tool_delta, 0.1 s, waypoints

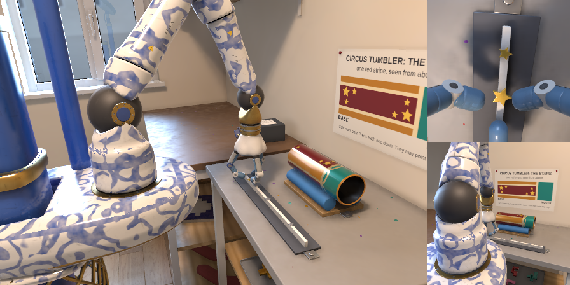R 84 401 831, -2 100 6, 98 3 -19, 28, tips 0 -22 132, 19 11 132, -19 11 132. Base. Camera 429, -2 32 95, 100 6 0

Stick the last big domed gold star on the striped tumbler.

R502502504500500500499t500499501i500500500m500500500 B501500500
